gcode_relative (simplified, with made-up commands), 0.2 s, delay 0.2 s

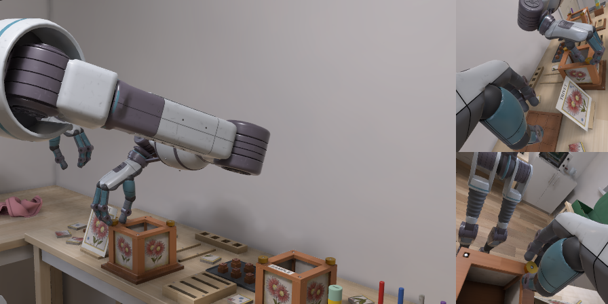R 461 -9 152, -4 2 -100, -86 51 5, 23, tips 22 36 153, 34 80 154, 9 80 155. L 569 255 265, 7 -16 -99, -41 89 -17, 36, tips 22 -30 153, 34 -87 155, 9 -86 154. Base. Camera -804 -1088 652, 86 48 -18, 49 -87 2

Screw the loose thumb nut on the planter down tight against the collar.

T1 G91 G1 X-0.9 Y0.1 Z-0.4 A-0.2 B0.0 C-14.1 S15.7
T1 M100 (thumb) 0.0 -1.8 -0.9
T1 M100 (index) -0.6 -0.7 0.1
T1 M100 (middle) 0.0 0.7 -0.1
T2 G91 G1 X0.0 Y0.0 Z0.0 A0.0 B0.0 C0.0 S36.4
